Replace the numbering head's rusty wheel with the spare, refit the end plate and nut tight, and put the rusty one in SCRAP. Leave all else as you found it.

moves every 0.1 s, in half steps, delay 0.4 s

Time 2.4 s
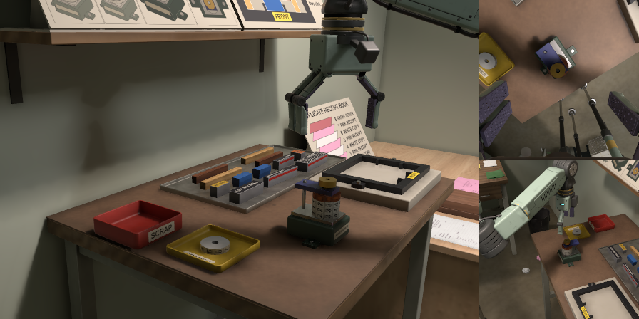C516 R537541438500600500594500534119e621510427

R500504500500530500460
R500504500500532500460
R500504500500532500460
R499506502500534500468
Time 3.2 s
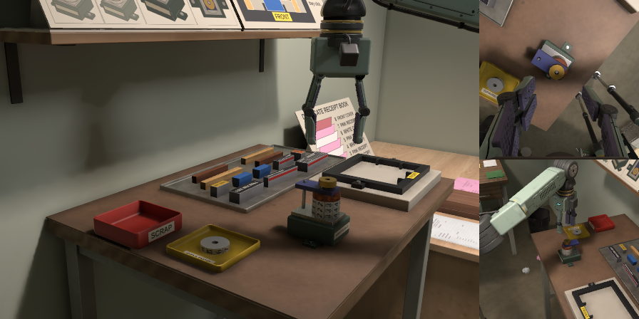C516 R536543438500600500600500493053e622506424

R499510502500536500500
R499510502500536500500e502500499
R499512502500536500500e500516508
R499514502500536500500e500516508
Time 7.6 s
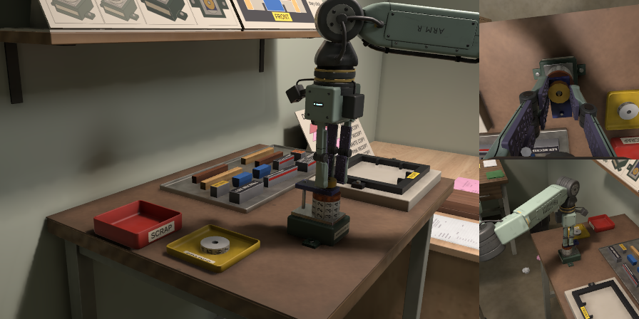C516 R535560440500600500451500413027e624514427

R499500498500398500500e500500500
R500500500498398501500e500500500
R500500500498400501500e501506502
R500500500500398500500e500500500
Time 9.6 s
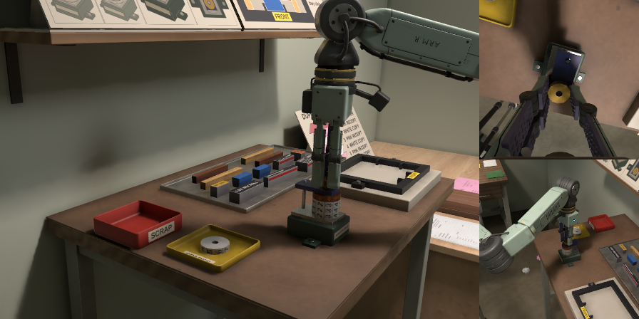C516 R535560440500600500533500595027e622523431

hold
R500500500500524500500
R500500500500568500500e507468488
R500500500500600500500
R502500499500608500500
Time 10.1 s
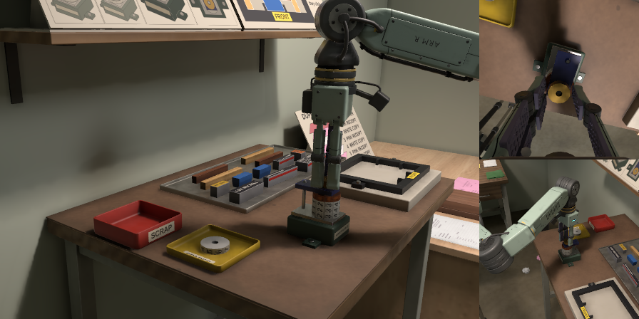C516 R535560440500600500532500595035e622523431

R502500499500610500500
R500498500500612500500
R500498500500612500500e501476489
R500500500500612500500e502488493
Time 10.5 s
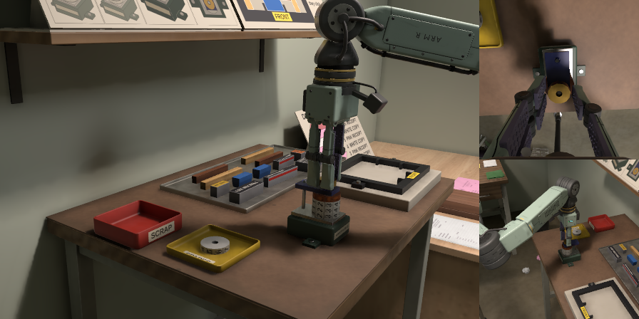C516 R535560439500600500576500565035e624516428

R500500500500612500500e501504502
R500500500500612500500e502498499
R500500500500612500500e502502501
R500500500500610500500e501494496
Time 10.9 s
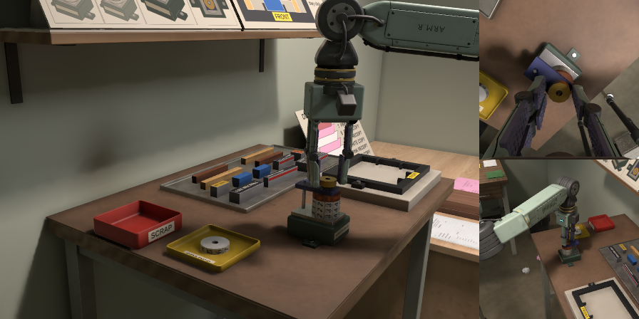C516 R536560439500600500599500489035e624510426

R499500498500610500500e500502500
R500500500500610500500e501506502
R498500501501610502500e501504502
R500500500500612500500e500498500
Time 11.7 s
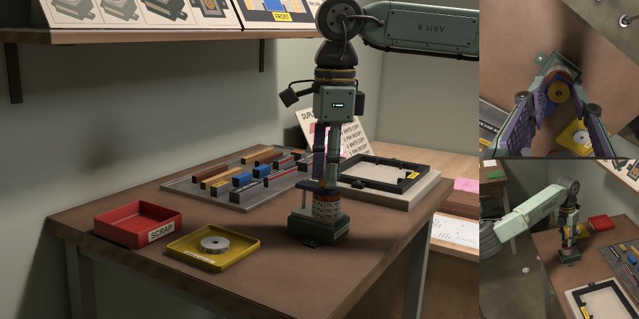C516 R535560439500600500480500402035e624510426

R500500500500610500500e499494496
R498500501500612500500e498500501
R501500502500612500500e500500500
R500500500500608500500e499506502
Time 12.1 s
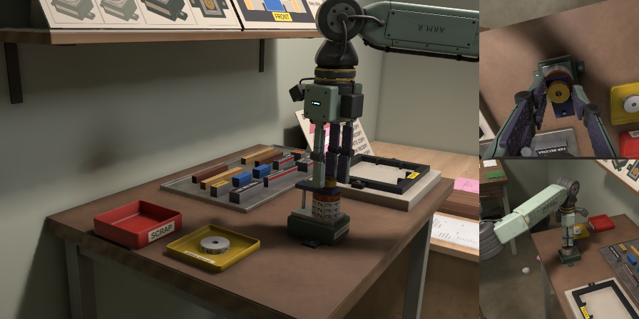C516 R535560439500600500415500448035e624511426

R500500500500608500500e499496498
R500500500500610500500e500500500
R501500502500606500500e501492496
R500500500500598500500e500482492
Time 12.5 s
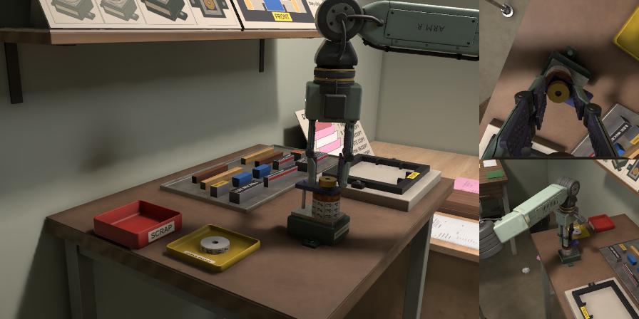C516 R535560440500600500404500528035e624511426

R500500500500570500500e501490496
R500500500500534500500
hold
hold
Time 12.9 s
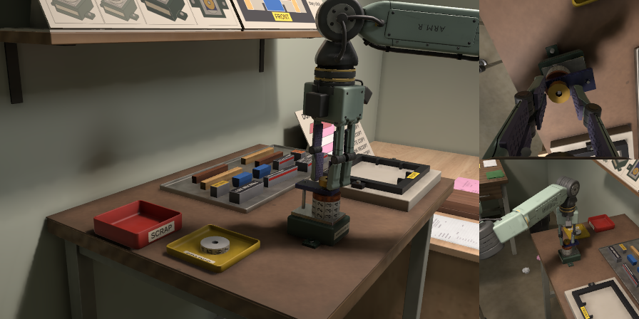C516 R535560440500600500453500588035e624508425

R502500499500498500465
hold
R500500500
hold
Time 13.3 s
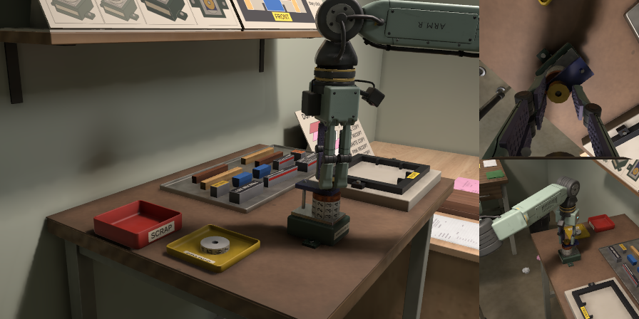C516 R535560440500600500475500597035e624508425

hold
hold
R500500500500476500500
R500500500500432500500
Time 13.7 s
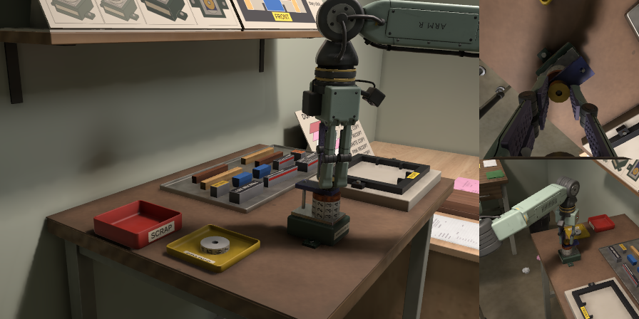C516 R535560440500600500474500597028e624508425

R500500500500400500500
R500500500500390500500e494548523
R499500498500390500500
R499500498500390500500e496522509
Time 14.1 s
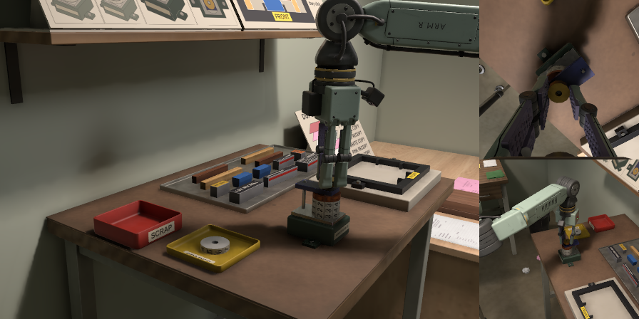C516 R535560440500600500462500592027e624511426

R500500500500392500500e499506502
R500500500500390500500e501494498
R500500500500390500500e500500500
R499500498500390500500e498502501
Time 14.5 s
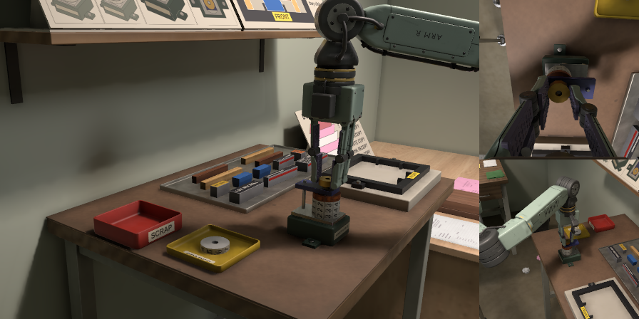C516 R535560440500600500407500536027e623519429

R500500500500388500500e498502501
R500500500500390500500e500500500
R500500500500390500500e500500500
R500500500500388500500e500500500
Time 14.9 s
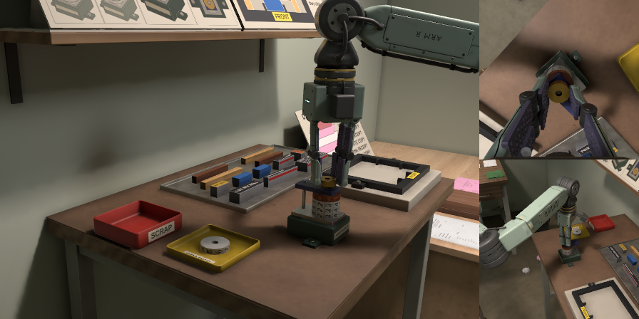C516 R535560439500600500410500456027e623519429

R500500500500392500500e499496498
R500500500500392500500
R500500500500388500500e500500500
R500500500500390500500e500498500
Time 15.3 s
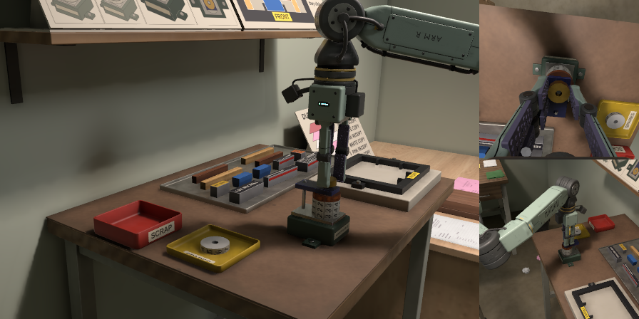C516 R535560439500600500472500404027e623519429

R500500500500388500500e501492498
R500500500500388500500e500500500
R500500500500388500500e501494498
R500500500500390500500e500502500
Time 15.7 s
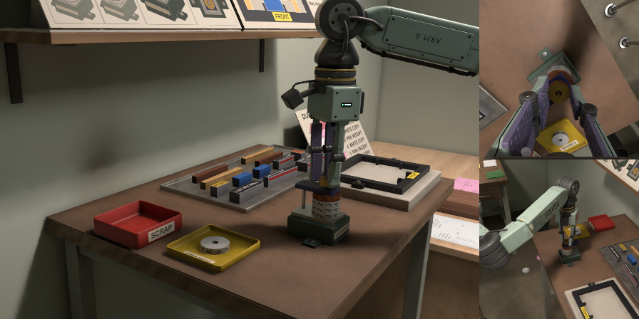C516 R535560439500600500550500413027e623519430

R500500500500390500500e501496498
R500500500500388500500e499506502
R500500500500388500500e500500500
R500500500500388500500e499506502
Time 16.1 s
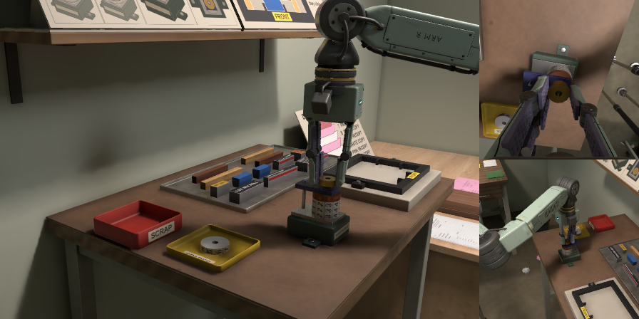C516 R536560440500600500598500478027e623519429

R500500500500388500500
R500500500500390500500
R500500500500414500500e493526510
R500500500500456500500
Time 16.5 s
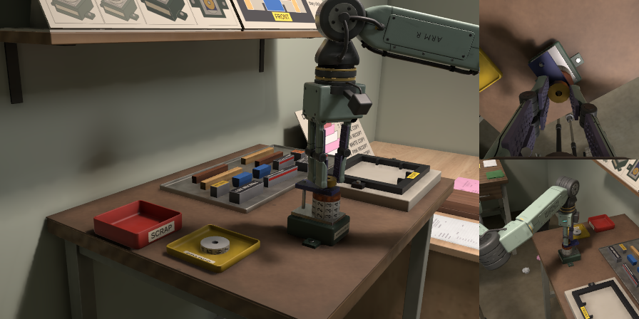C516 R536560440500600500582500557027e623519430

hold
hold
R500500500500500500510
R500500500500500500508
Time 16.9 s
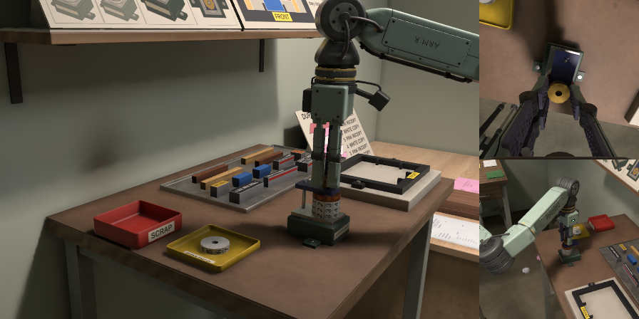C516 R535560440500600500527500596027e622525432

hold
hold
R500500500500508500500
R500500500500548500500
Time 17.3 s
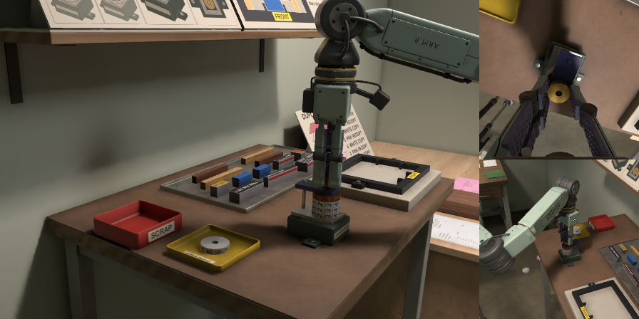C516 R536560440500600500526500597031e622525432

R500500500500588500500
R500500500500606500500
R500500500500612500500e507454481
R502500499500610500500
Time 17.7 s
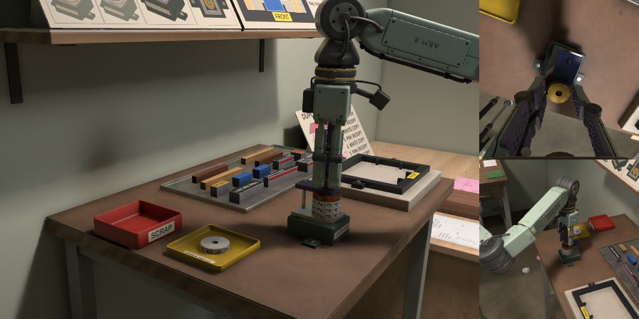C516 R535560440500600500532500595035e622523431

R502498499500614500500
R499498498500610500500
R500500500501610502500e502486493
R500500500501610502500e503510503
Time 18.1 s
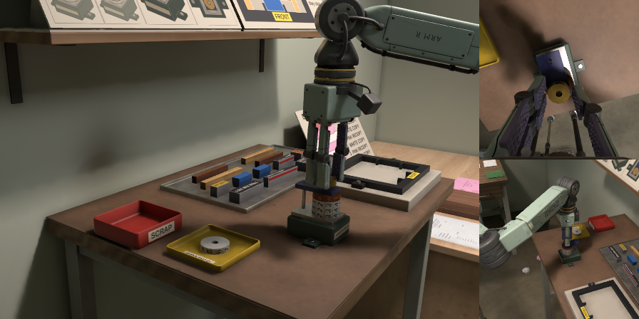C516 R535560440500600500590500543035e624514428

R500500500499614502500e501506502
R499500498498612501500e499498498
R500500500500612500500e499496498
R500500500500610500500e499506502
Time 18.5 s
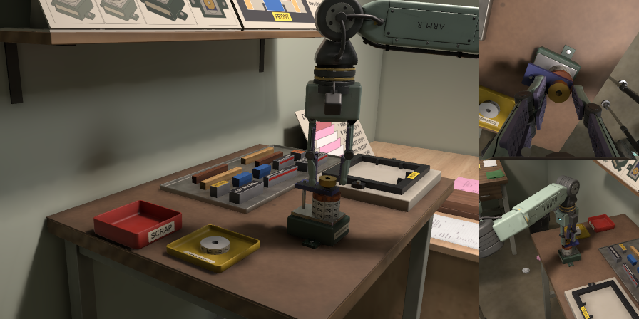C516 R536560439500600501593500463035e624511426

R500500500500612500500e499496498
R500500500500612500500e498500501
R500500500500610500500e499502502
R498500501500614500500e499506504
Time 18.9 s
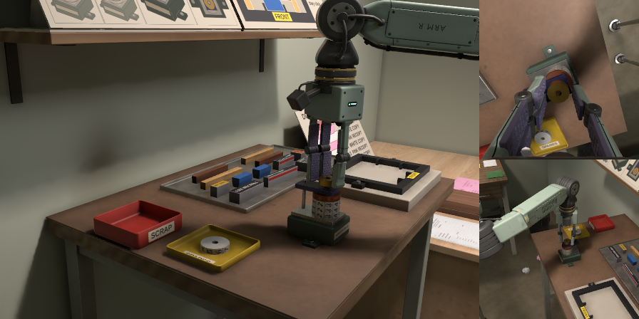C516 R535560439500600500535500406035e624510426

R498500501500612500500e499496498
R500500500500612500500e499498498
R500500500500612500500e499506502
R500500500500612500500e501502502
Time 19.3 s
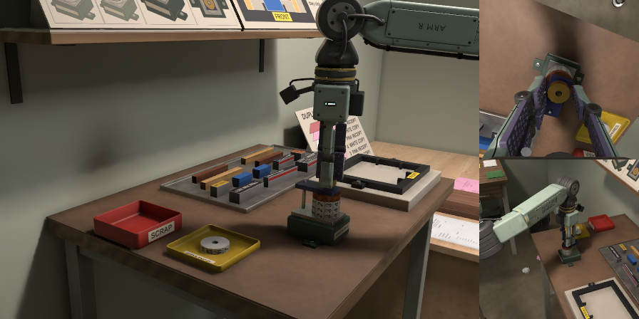C516 R535560439500600500454500411035e624511426

R500500500500612500500e500500500
R500500500500612500500e499496498
R500500500500610500500e499506502
R501500502500612500500e499496498
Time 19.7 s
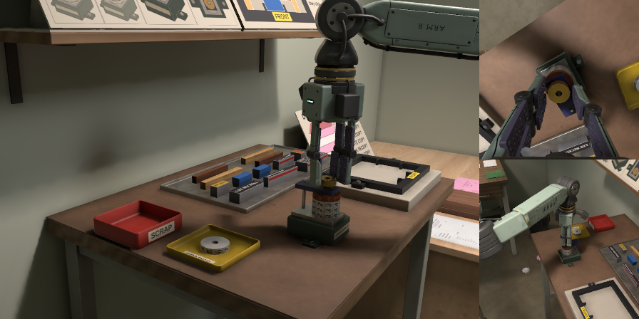C516 R535560439500600500403500475035e624511426

R501500502500610500500e501502502
R500500500500600500500e499496498
R500500500500586500500
R500500500500554500500
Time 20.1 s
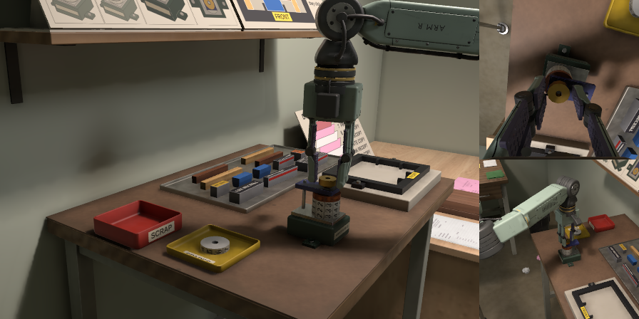C516 R535560439500600500416500555035e624510426

hold
hold
R500500500500500500464
hold
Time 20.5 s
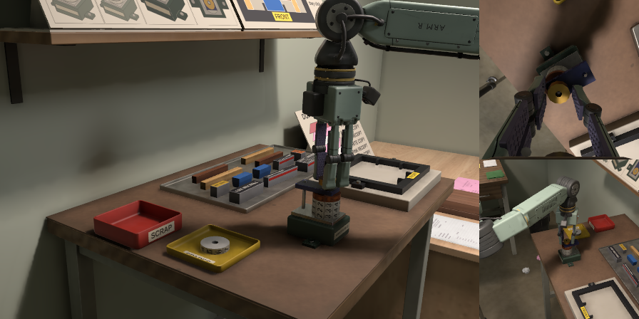C516 R535560440500600500471500596035e624507424

hold
hold
hold
hold
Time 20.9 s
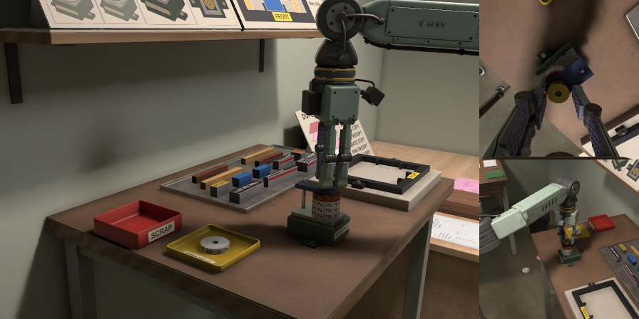C516 R535560440500600500474500597034e624507424

R500500500500492500500
R500500500500454500500
R500500500500414500500e498542521
R500500500500394500500
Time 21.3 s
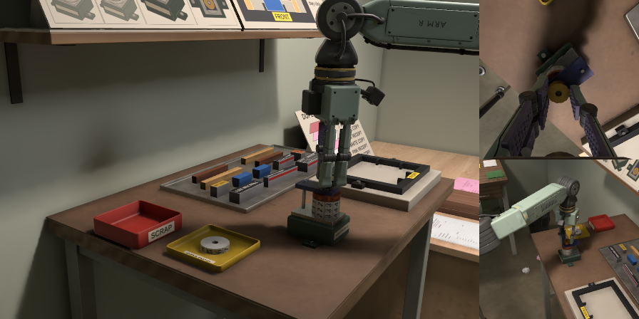C516 R535560440500600500474500597028e624507424

R500500500500392500500
R500500500500388500500
R500500500500390500500e495512506
R500500500500390500500
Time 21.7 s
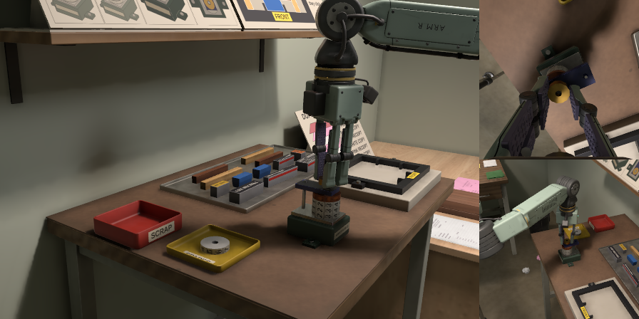C516 R535560440500600500436500577027e624514428

R500500500500390500500e499496498
R500500500500388500500
R500500500500388500500e501492498
R500500500500390500500
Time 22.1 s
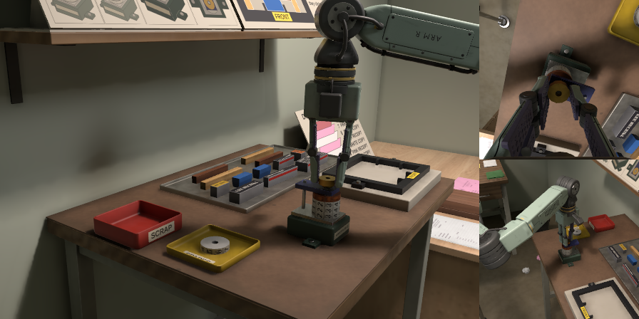C516 R535560439500600500400500506027e623519430

R500500500500390500500e502498499
R500500500500388500500e502500499
R500500500501390502500e503496497
R500500500500388500500e502500499
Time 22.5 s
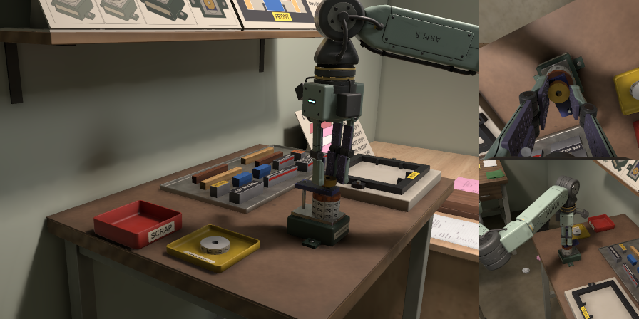C516 R535560439500600500428500431027e623519430

R500500500500390500500e501496498
R500500500500388500500e502500499
R500500500500388500500e501494498
R500500500500390500500e502500499
